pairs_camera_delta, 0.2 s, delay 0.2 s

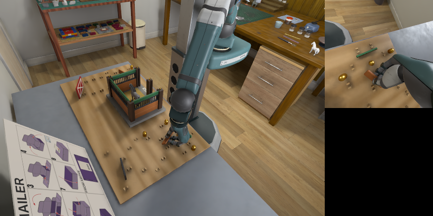R 28 119 768, -56 33 76, 65 74 16, 1, tips 15 40 124, 23 56 126, 6 56 125. Base. Camera 653, 6 -71 -70

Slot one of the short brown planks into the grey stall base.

position x=+0 y=-44 z=-31 rotation rx=-2.0 ry=+2.8 rz=+3.7 grip=-1 thumb thumb_x=+3 thumb_y=+21 thumb_z=-9 index index_x=-2 index_y=-11 index_z=-4 middle middle_x=+0 middle_y=-10 middle_z=-5
